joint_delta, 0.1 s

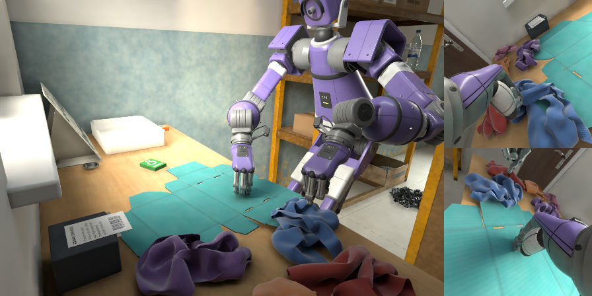R joints 75 -2 -53 66 39 -58 -8, 560 147 756, 2 3 -100, 57 82 3, 0, tips 13 46 122, 21 49 125, 4 49 124, -13 51 122. L joints 50 55 -18 101 40 -67 31, 551 375 831, 3 0 -100, -99 -17 -3, 0, tips 22 -44 81, 17 -48 125, 6 -43 74, -10 -40 66. Torso joints 385. Base. Camera 1047 738 1155, -53 -78 -33, -83 55 2

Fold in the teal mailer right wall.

R495498495474497511491500t506525487i498484492m501492496r500500500 L403496540556417593571500t500500500i500500500m500500500r500500501 B500500500
